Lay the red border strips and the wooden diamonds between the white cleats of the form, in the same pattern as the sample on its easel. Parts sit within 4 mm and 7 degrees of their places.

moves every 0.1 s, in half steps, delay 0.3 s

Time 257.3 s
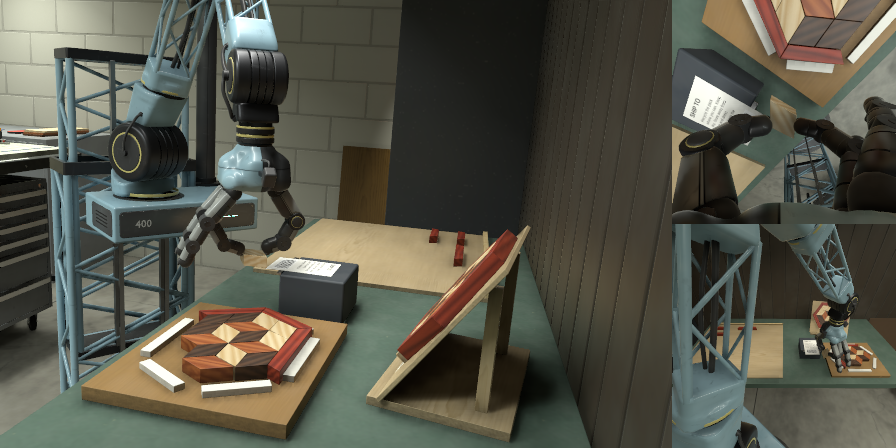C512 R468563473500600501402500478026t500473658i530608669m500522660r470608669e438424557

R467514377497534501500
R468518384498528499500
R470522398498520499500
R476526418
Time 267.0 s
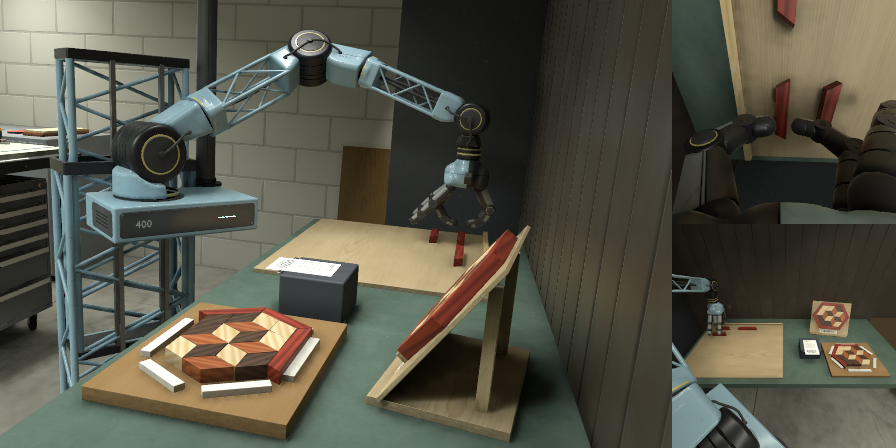C512 R588578623500600500403500524018t500478658i530622659m500519660r470625657e482475655

R501514498
R501506498
hold
Rt500502500i500503498m500498500
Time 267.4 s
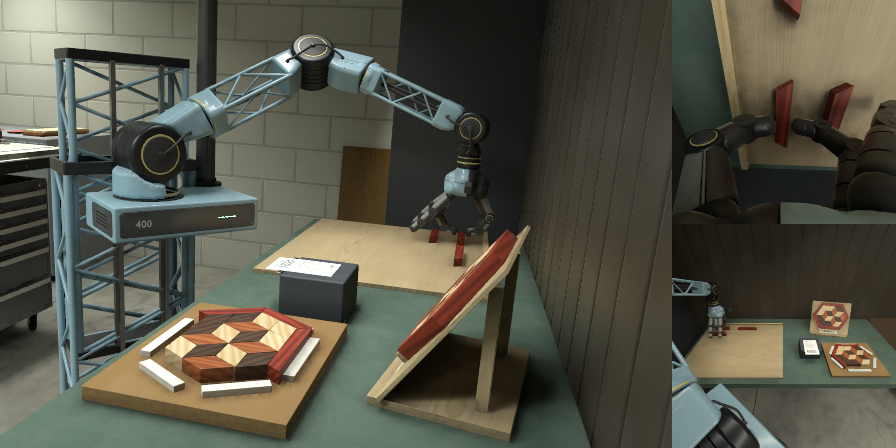C512 R588582623500600500403500523018t500478658i530622659m500519660r470625657e483477655

Rt500505500m500495500
hold
Rt500504500m500495500
Rt500500499i500499501m500498498r500499501
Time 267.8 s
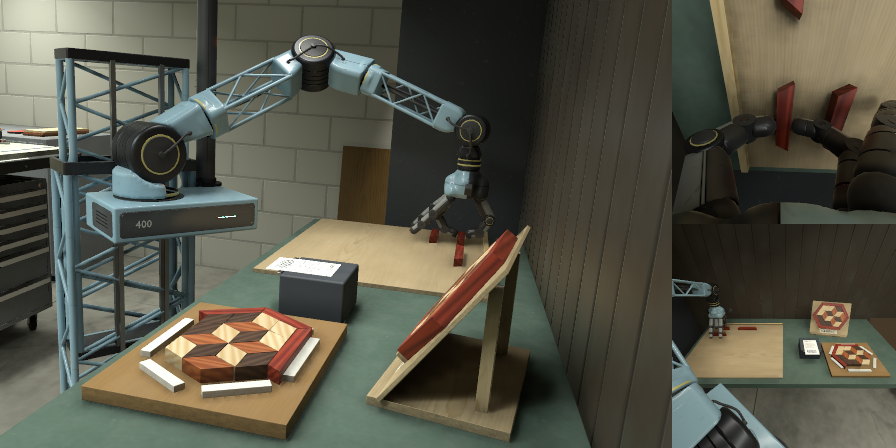C512 R589583623500600500403500523017t500478658i530623659m500519660r470625657e483477655

Rt500500499i500494505m500497498r500493506
Rt500502499i500493506m500496498
Ri500492506r500492506
Ri500492506r500492506
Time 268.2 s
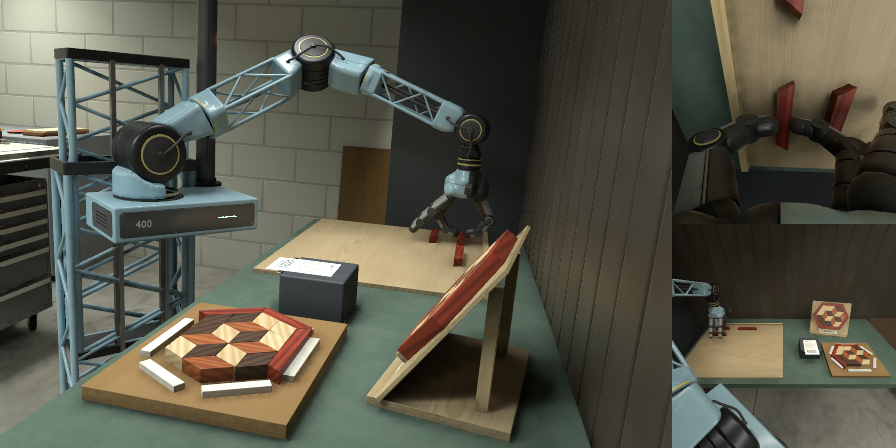C512 R589583623500600500403500523012t500481658i530624657m500516661r470625657e483477655

Ri500492506r500492506
Ri500494504r500493505
R500498500
R498482499
